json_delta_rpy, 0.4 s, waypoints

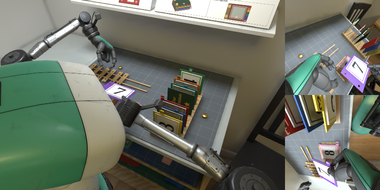R 355 236 126, 30 94 -14, -8 -12 -99, 0, tips 18 39 124, 16 54 125, 7 45 63, -10 43 56, -22 41 51. L 400 447 159, -48 -66 -58, -83 12 55, 34, tips 15 -22 124, 24 -71 125, 6 -71 125, -10 -41 66, -22 -39 59. Base. Camera 142 -237 667, 38 59 -71, 81 -59 -6

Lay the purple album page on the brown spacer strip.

{"right": {"position": {"x": -1.5, "y": -11.1, "z": -22.4}, "rotation": {"roll": 0.1, "pitch": 3.4, "yaw": -3.2}, "thumb": {"thumb_x": 2.3, "thumb_y": 12.3, "thumb_z": -4.3}, "index": {"index_x": 2.3, "index_y": -11.9, "index_z": -4.0}, "middle": {"middle_x": 0.0, "middle_y": 0.1, "middle_z": 0.0}, "ring": {"ring_x": -0.1, "ring_y": 0.3, "ring_z": -0.2}, "little": {"little_x": 0.6, "little_y": -0.7, "little_z": 0.6}}, "left": {"position": {"x": -12.0, "y": 2.7, "z": -10.7}, "rotation": {"roll": 4.7, "pitch": -11.2, "yaw": -13.1}, "thumb": {"thumb_x": 0.1, "thumb_y": 0.2, "thumb_z": 0.0}, "index": {"index_x": 0.0, "index_y": -0.1, "index_z": 0.0}, "middle": {"middle_x": 0.0, "middle_y": -0.1, "middle_z": 0.0}, "ring": {"ring_x": 0.0, "ring_y": 0.6, "ring_z": 0.5}, "little": {"little_x": 0.2, "little_y": -0.2, "little_z": 0.1}}, "base": {"forward": 0.0, "left": -0.1, "turn_left": 0.0}}
